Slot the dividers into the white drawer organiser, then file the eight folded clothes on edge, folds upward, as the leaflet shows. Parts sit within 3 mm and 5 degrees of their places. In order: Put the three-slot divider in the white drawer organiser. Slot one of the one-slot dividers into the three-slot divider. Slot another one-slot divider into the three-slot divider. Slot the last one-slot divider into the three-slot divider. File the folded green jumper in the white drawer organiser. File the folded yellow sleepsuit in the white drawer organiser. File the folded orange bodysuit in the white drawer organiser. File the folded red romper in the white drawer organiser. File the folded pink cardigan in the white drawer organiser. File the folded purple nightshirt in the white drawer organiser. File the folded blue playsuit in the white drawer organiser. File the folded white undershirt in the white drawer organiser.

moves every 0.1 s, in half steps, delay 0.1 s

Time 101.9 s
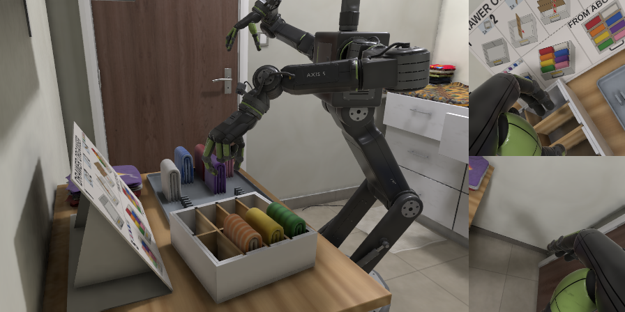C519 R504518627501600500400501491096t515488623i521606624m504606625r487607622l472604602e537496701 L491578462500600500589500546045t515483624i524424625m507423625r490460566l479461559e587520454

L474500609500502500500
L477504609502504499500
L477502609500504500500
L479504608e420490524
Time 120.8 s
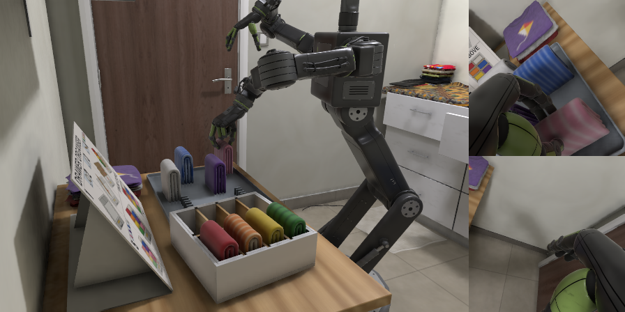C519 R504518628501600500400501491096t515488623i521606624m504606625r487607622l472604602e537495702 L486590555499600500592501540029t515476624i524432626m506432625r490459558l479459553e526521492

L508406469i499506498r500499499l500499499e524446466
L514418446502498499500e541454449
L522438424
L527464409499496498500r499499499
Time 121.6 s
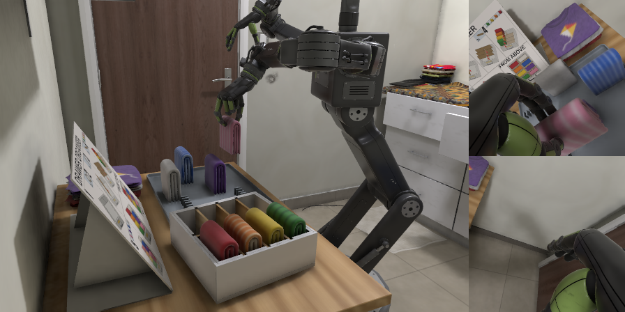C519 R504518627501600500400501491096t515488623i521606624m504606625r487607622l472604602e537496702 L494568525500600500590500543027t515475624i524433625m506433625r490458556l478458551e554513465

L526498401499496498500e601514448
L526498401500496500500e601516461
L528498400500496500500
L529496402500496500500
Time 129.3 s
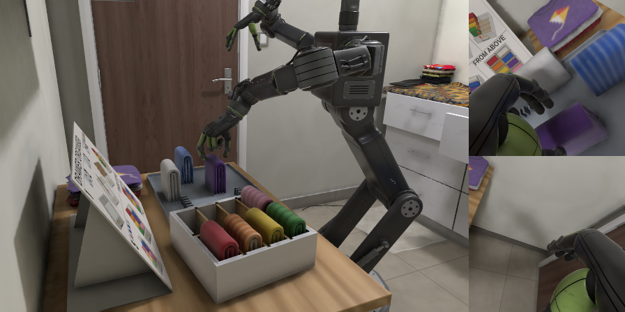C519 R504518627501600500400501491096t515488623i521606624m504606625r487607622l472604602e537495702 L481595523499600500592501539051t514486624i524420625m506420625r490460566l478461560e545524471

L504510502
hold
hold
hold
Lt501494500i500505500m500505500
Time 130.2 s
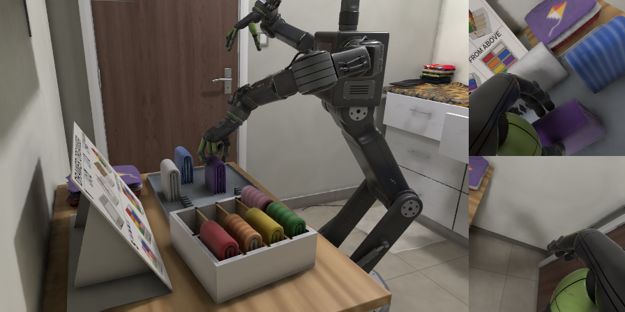C519 R504518627501600500400501491096t515488623i521606624m504606625r487607622l472604602e537495702 L481597523498600500592501539039t515480624i524426625m506426625r490460566l478461560e544524471

Lt500497500i500504500m500505500
Lt500501500i500499500m500501500
Lt500496500i500501500m500501500r500500499
Lt500491499i499503500m500503499r500500497l501499498
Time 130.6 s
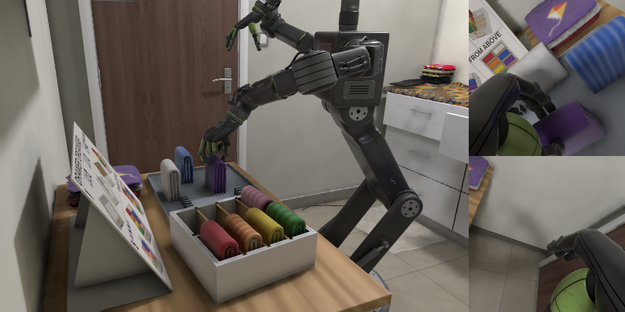C519 R504518627501600500400501491096t515488623i521606624m504606625r487607622l472604602e537495702 L481597523498600500592501539037t515480624i524428625m506429625r490460566l478461560e544524471

Lt501489498i499505499m500505498
Lr500500497l501499497
Lt501490498i500507499m500508498r500500497
Lr500500497l500500498
Lr500500497l500500498
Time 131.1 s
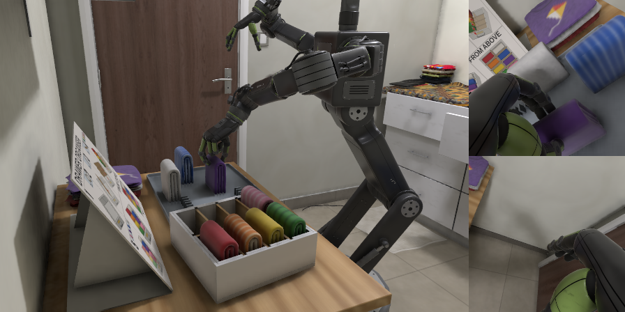C519 R504518627501600500400501491096t515488623i521606624m504606625r487607622l472604602e537495702 L481597523498600500592501539031t515477624i524431625m507431625r490460561l479460556e545524471

Lt500490498r500500497l500500498
L502482496t500489498i499505499l500499498
L503450492i499505499r500499497l500499498e508470491
L506426476
L514422454499498498500t501489498i500505499m499506499l500499498
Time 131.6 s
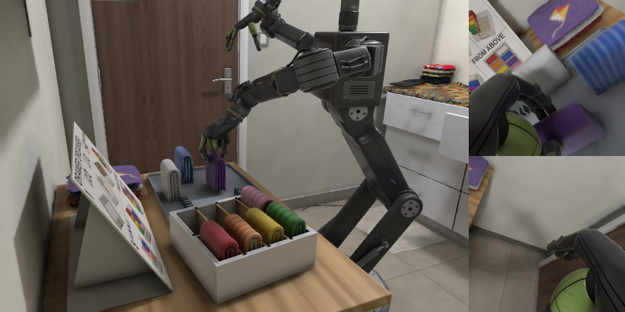C519 R504518627501600500400501491096t515488623i521606624m504606625r487607622l472604602e537496702 L481590521498600500592502539029t515476624i523432625m507432625r490459558l478459553e548519468

L519432433500496497500
L522444421502496499500t501489498i500506499r500499499
L522456412500496500500
L523462410500494500500
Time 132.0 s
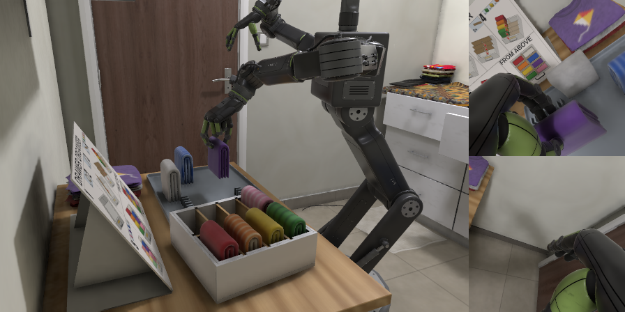C519 R505518627501600500400501491096t515488623i521606624m504606625r487607622l472604602e537495702 L485577506499600501591501541028t515475624i524432625m506432626r490458557l478458551e563516460

L526464410500494500500m500506498r499499499
L526464410499496498500
L523464410499496498500
L524466411499494498500
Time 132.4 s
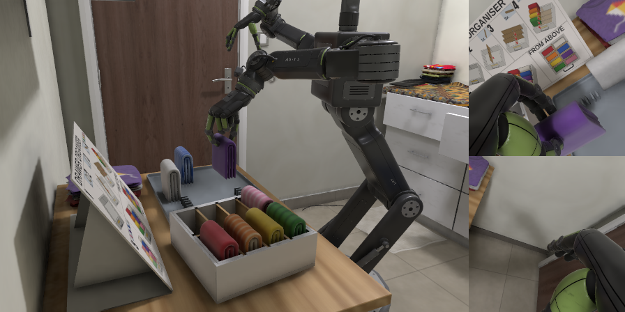C519 R505518627501600500400501491096t515488623i521606624m504606625r487607622l472604602e537496702 L490569486500600500589500545027t515475624i524433625m506433625r490458556l478458551e580517455

L524464411500494500500
L524464411500494500500
L524472408499494498500
L524486408499496498500
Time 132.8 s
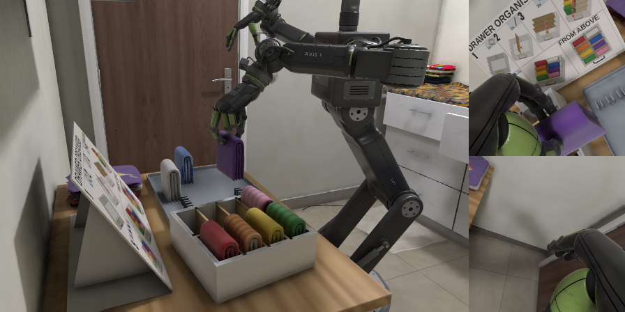C519 R505518627501600500400501491096t515488623i521606624m504606625r487607622l472604602e537496701 L495562465500600501587500549027t515475624i524433625m506433625r489457556l478458551e591519454

L522512421500496500500
L517540443
L513556466497498500500
L507554486
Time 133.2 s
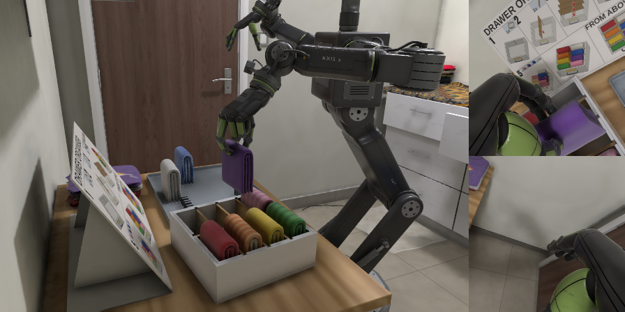C519 R505518627501600500400501491096t515488623i521606624m504606625r487607622l472604602e537496701 L499568449501600501586499551027t515475624i524433625m506433625r489457556l478458551e597521454

L504536499
L503514503
hold
hold
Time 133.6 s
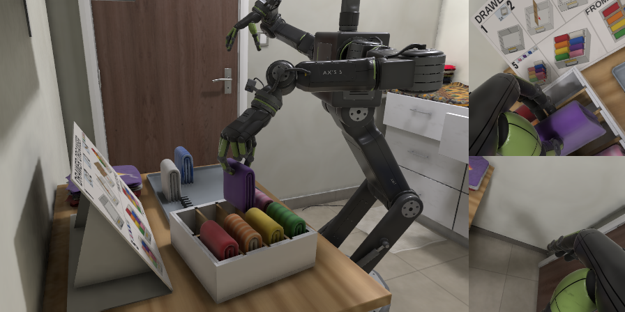C519 R504518627501600500400501491096t515488623i521606624m504606625r487607622l472604602e537496702 L500575448501600500586499551027t515475624i524433625m506433625r489457556l478458551e597521454

hold
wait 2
L501494504
hold
L501494504501500502500
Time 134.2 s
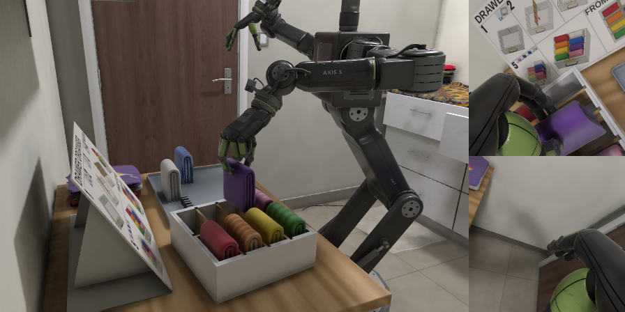C519 R504518627501600500400501491096t515488623i521606624m504606625r487607622l472604602e537496701 L500575449501600500586499551027t515475624i524433625m506433625r489457556l478458551e597521454

hold
hold
L500516500
L499538498
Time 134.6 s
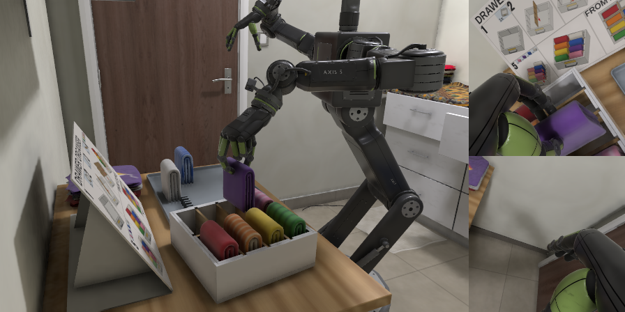C519 R505518627501600500400501491096t515488623i521606624m504606625r487607622l472604602e537496701 L500576449500600500586499551027t515475624i524433625m506433625r489457556l478458551e597521454

L500556500
L501564502500502500500
L503560503
L504550502500500500500
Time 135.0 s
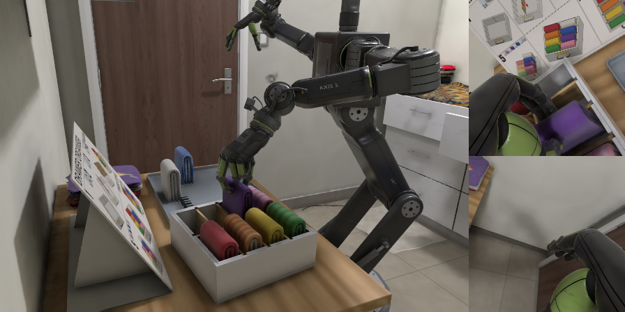C519 R504518627501600500400501491096t515488623i521606624m504606625r487607622l472604602e537496701 L499590448501600501587499550027t515475624i524433625m506433625r489457556l478458551e594522454

L504536502
L503524503
L503512503
hold
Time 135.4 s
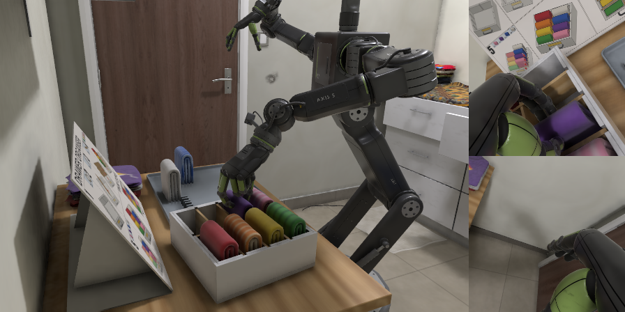C519 R505518627501600500400501491096t515488623i521606624m504606625r487607622l472604602e537496701 L499596448501600501586499550027t515475624i524433625m506433625r489457556l478458551e593522454

L501498502
hold
Lt501492498i499504499m500503499
Lt500497500i500501500m500501500
Lt500501500i500499500m500499500
Lt500503500i500497500m500497500
Lt500505500i500495500m500495500
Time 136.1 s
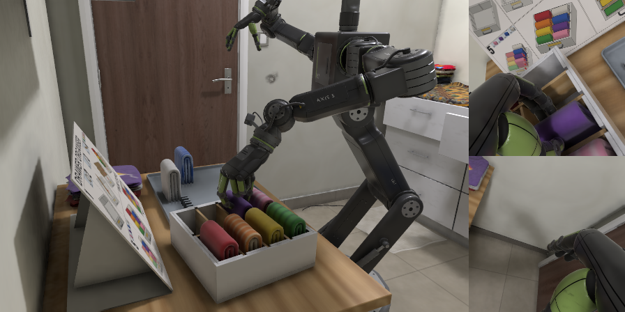C519 R504518627501600500400501491096t515488623i521606624m504606625r487607622l472604602e537496701 L499596448501600500586499550030t515476625i524432625m506432626r489457556l478458551e593522454

Lt500508500i500491500m500491500r500500503l501502502
Li500493500m500493500r500501504l500501503
Lt500503500i500496500r500502507l501502506
Lr500500504
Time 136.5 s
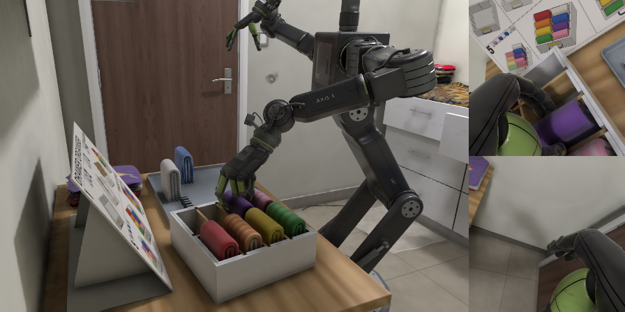C519 R504518627501600500400501491096t515488623i521606624m504606625r487607622l472604602e537496701 L499596448501600501586499550045t515483624i524424625m506424625r490458559l478460554e593523454

Lt500499500r500500504l500500503
L501490502l500500502
L500462506r500500502
L495430512
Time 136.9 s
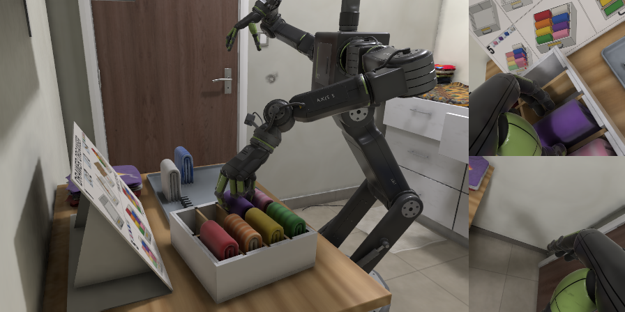C519 R504518627501600500400501491096t515488623i521606624m504606625r487607622l472604602e537496701 L499595448501600500586499550045t515483624i524423625m506423625r490459564l478461558e593522454

L486418533r500501501l501500501
L476424558500502500500r500501501
L464448578500504500500
L456474590500504500500r500500501
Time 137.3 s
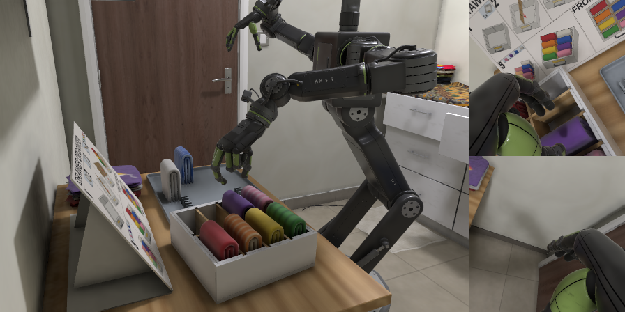C519 R505518627501600500400501491096t515488623i521606624m504606625r487607622l472604602e537496701 L495579457500600501587500550045t515483624i524423625m506423625r490459565l479461559e590521454

Re500500500 L456492596e430490507
L456500596500504500500
L456502596
L458506596500504500500
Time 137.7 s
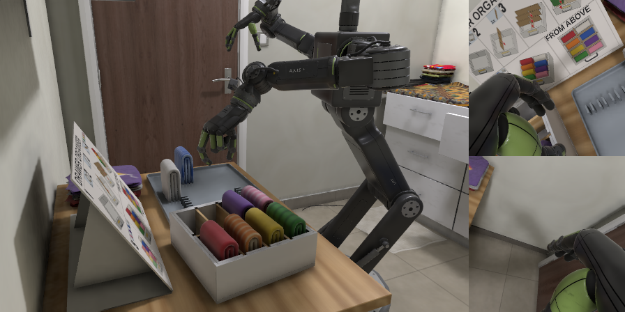C519 R504518627501600500400501491096t515488623i521606624m504606625r487607622l472604602e537495701 L485578478500600500588499547045t515483624i524423625m506423625r490459566l479461559e573520456

L456502596
L456502596500504500500e416492535
L456504596498504501500
L457502595498504501500
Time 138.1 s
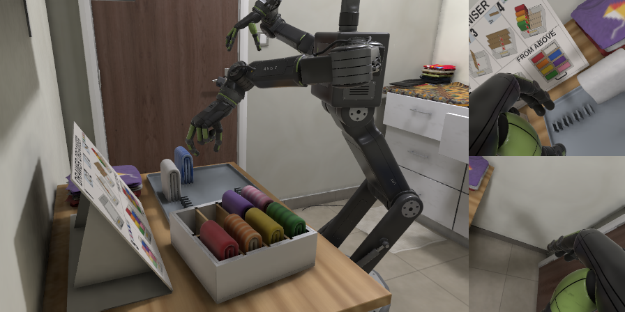C519 R504518627501600500400501491096t515488623i521606624m504606625r487607622l472604602e537496701 L474579499500600500589500545045t515483624i524423625m506423625r490459566l479461559e555519464

L456502596501504502500
L457504595
L457504595500504500500e424498568
L456504593498504501500
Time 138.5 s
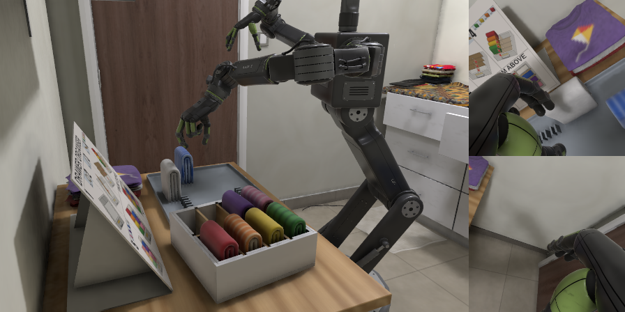C519 R504518627501600500400501491096t515488623i521606624m504606625r487607622l472604602e537496701 L464580520500600500590500543045t515483624i524423625m506423625r490459566l479461559e538519477

L459504588500504503500
L463508579
L473516560
L483522541500502500500
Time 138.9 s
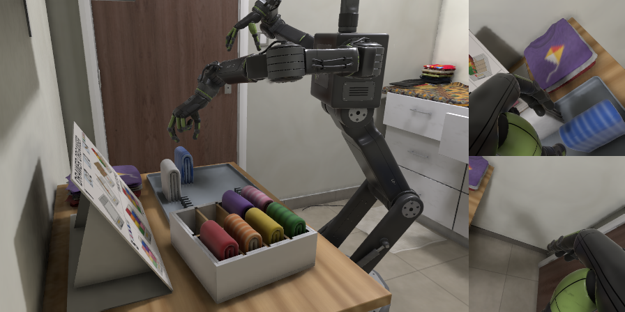C519 R504518628501600500400501491096t515488623i521606624m504606625r487607622l472604602e537496701 L455583539500600500591500541045t515483624i524423625m506423625r490459566l479461559e526522491

L493514519
hold
hold
hold
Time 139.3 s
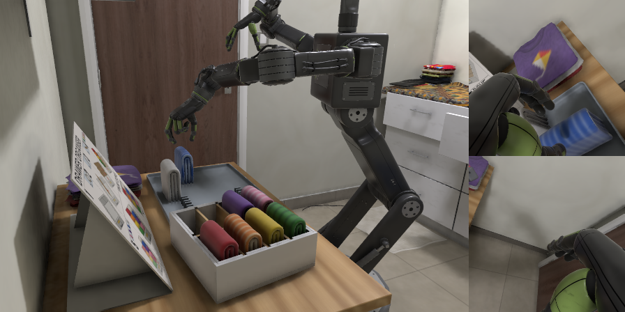C519 R504518628501600500400501491096t515488623i521606624m504606625r487607622l472604602e538496701 L453585542500600500592500540045t515483624i524423625m506423625r490459566l479461559e525523493

hold
L502498499
L502498496
hold
hold
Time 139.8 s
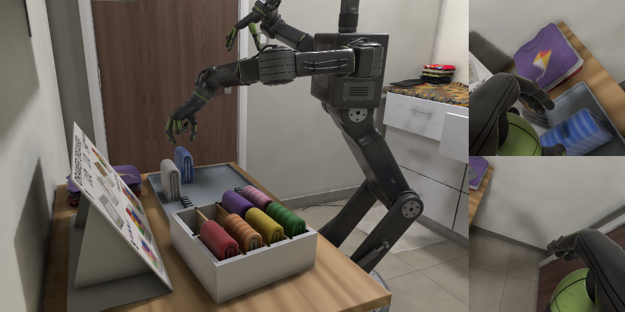C519 R504518628501600500400501491096t515488623i521606624m504606625r487607622l472604602e538496701 L453585542500600500592500540045t515483624i524423625m506423625r490459566l479461559e525523493

hold
L503518497501500502500t500504500i500497500m500497500e500504503
L503538497
L500544497500502503500t500503500
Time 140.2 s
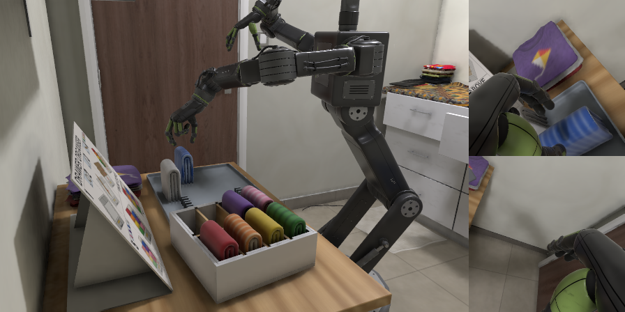C519 R505517628500600500400501491096t515488623i521606624m504606625r487607622l472604602e538494702 L453589542499600501592500540050t515485624i524421625m506421626r490459566l479461559e525524493

L503542497
L502526499
L503520500
L503510500
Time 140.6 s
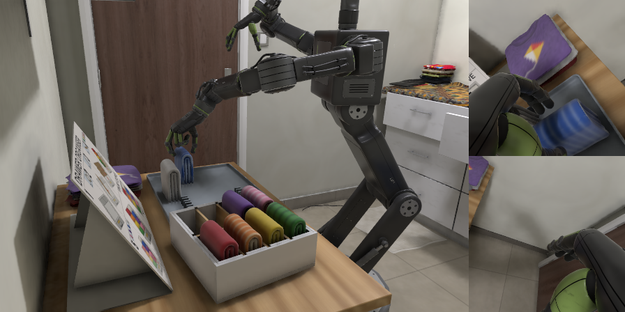C519 R504518628501600500400501491096t515488623i521606624m504606625r487607622l472604602e538495702 L453597542499600500592501539051t515486624i524421625m506420626r490459566l479461559e525528494

hold
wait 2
Lt500494500i500505500m500505500
hold
Li500505500m500505500
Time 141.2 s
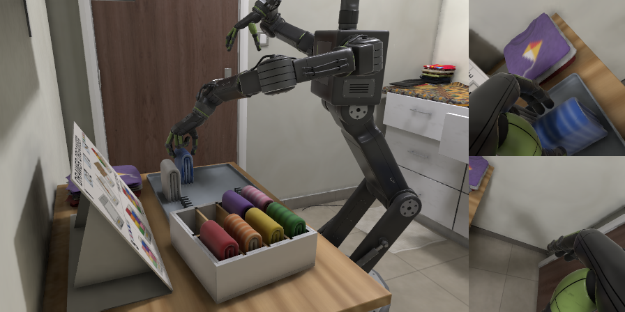C519 R504518628501600500400501491096t515488623i521606624m504606625r487607622l472604602e538495702 L453597542499600500592501539046t515483624i524423625m506423626r490459566l479461559e525529494

Lt500496500i500505500m500505500
Lt500496500i500505500m500505500
Lt500496500i500505500m500506500
Lt500498499i500501499m500501499
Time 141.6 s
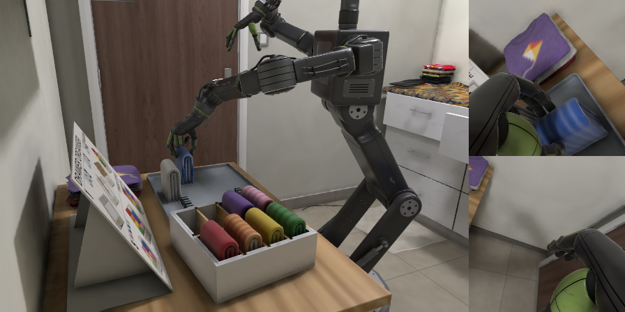C519 R504518628501600500400501491096t515488623i521606624m504606625r487607622l472604602e538495702 L453597542499600500592501539037t515480625i524429626m506429626r490459566l479461559e525529494

Lt501493498i499502499m500502498r500500498l500500499
Lt501488498i499504499m500504498r500500497l500500497
Li499505499l501500497
Li499506499m500505499r500500497
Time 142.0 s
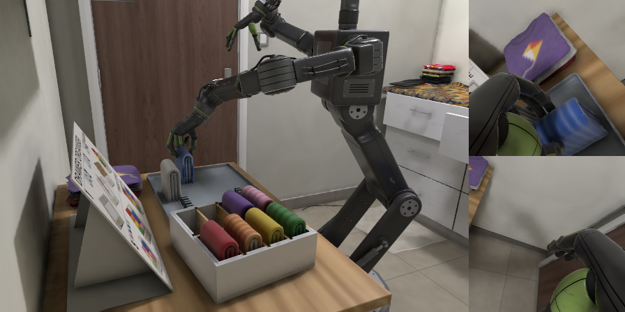C519 R504518628501600500400501491096t515488623i521606624m504606625r487607622l472604602e538495702 L453597542499600500592501539034t515477624i524429625m507429625r490459563l479461557e525529494

Lt500490498i499507499m499506499r500500497l501499498
Lm499506499l500500498
Lt500490498r500500497l500500498
Lt501489498i500506499m500506499l500500498
L503478495
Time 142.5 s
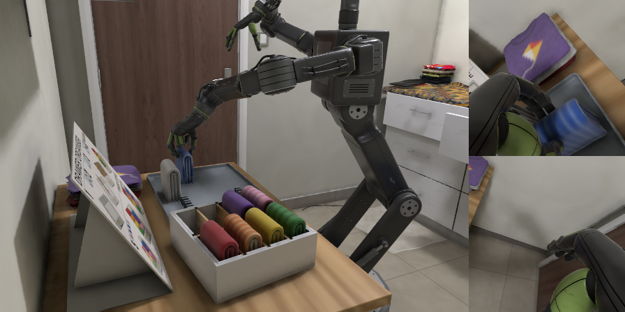C519 R504518628501600500400501491096t515488623i521606624m504606625r487607622l472604602e538495702 L453597542499600500592501539031t515476624i523430625m506431625r490460560l479460554e525529494

L505448488t501489498i500506499r500499497l500499498
L511428472500498500500
L520426449
L527438427502498499500t501489498i499506499m500506498r500499499l500499499e540464442
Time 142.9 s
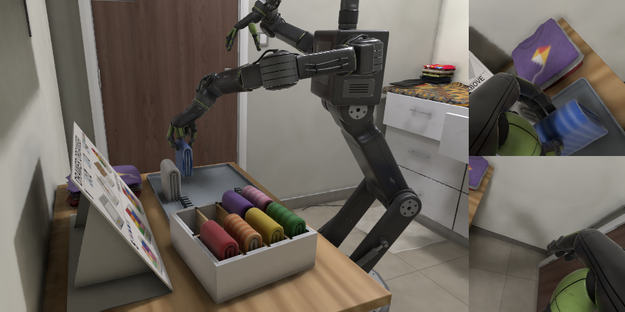C519 R504518628501600500400501491096t515488623i521606624m504606625r487607622l472604602e538495702 L455586537499600500592501540030t515476624i524431625m506431625r490459557l478459552e529523487

L532456412502496499500e549472437
L534468408e557484438
L533474406499496498500t501489497r500499499e560490441
Re500496500 L533474406e562488447
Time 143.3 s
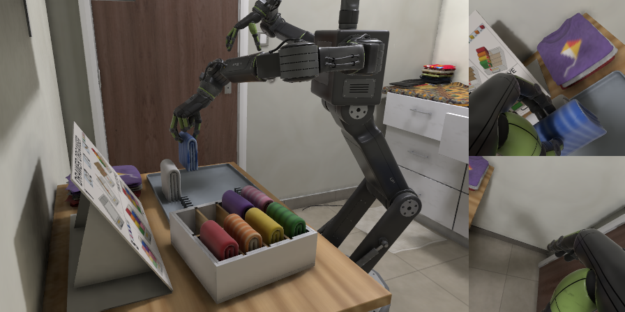C519 R505518627501600500400501491096t515488623i521606624m504606625r487607622l472604602e538494702 L461577518499600500591501542029t515475624i523432625m506432625r490458556l478458551e541518473

L534476408500496500500e563492451
Re497506497 L534476408500496500500e567494456
L536476406499496498500e568492460
L536478406500496497500
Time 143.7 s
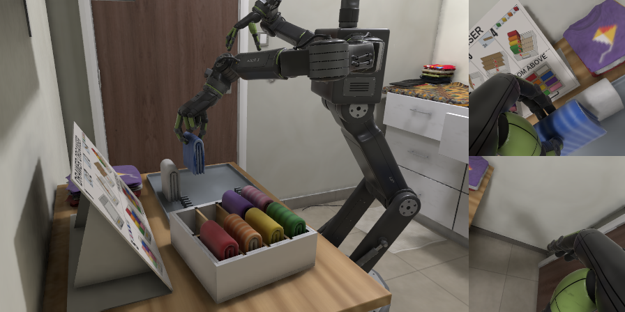C519 R504518627501600500400501491096t515488623i521606624m504606625r487607622l472604602e538495702 L468573497499600500589501545028t515474624i523432625m506432625r490457556l478458551e556516463

L534472408
L533474406500496500500
L533476409
L533476409499496498500
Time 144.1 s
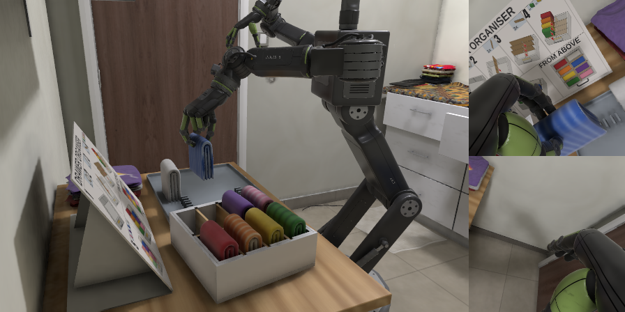C519 R505518627501600500400501491096t515488623i521606624m504606625r487607622l472604602e538495702 L476568476500600501588500547028t515474624i523432625m506432625r490457556l478458551e571517457

L534476408499496498500
L534478408500496500500
L534484408498496501500
L532504415
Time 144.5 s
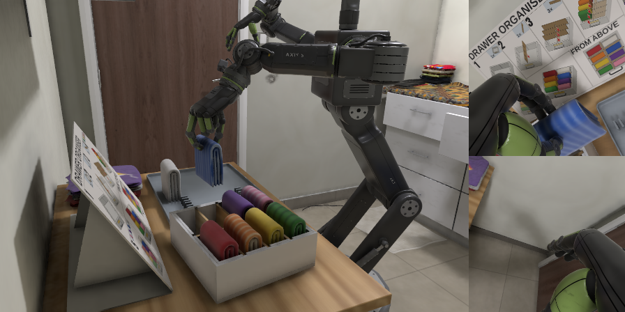C519 R505518627501600500400501491096t515488623i521606624m504606625r487607622l472604602e538495702 L483563455500600500587500550028t515474624i523432625m506432625r490457556l478458551e582518455

L527528430500498500500
L518544453
L510548478
L505536496498498501500
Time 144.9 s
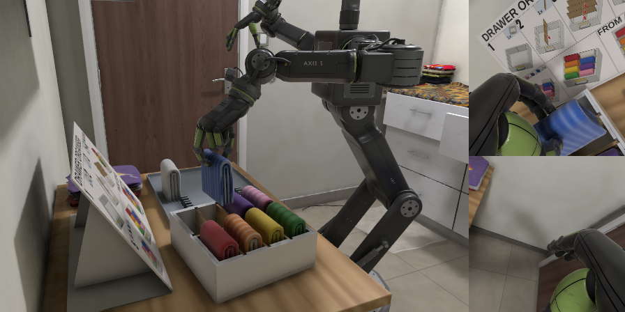C519 R505518627501600500400501491096t515488623i521606624m504606625r487607622l472604602e537495702 L488571441501600501586499551028t515474624i523432625m506432625r490457556l478458551e586519454

L503516503t500490498
hold
hold
hold
